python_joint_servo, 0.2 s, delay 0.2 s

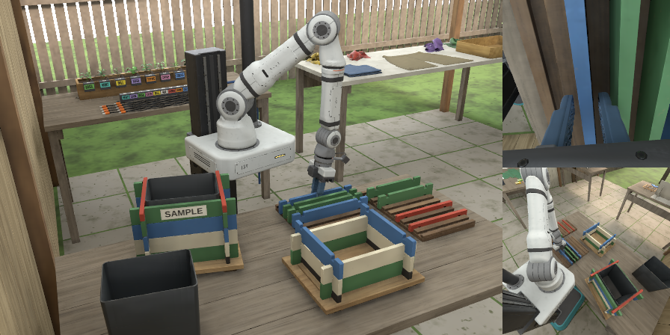R joints -41 45 137 -46 10 8, 305 178 54, -3 -19 -98, 98 -18 0, 24. Torso joints 597. Base. Camera 1488 -856 880, -77 49 -41, 55 83 -3
arm.servo_j([-0.720, 0.782, 2.391, -0.800, 0.172, 0.134])
arm.gripper.move(0.024)
torso.move(0.597)
base.move(0.000, 0.000, 0.000)

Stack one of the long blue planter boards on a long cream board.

arm.servo_j([-0.720, 0.782, 2.390, -0.795, 0.172, 0.129])
arm.gripper.move(0.000)
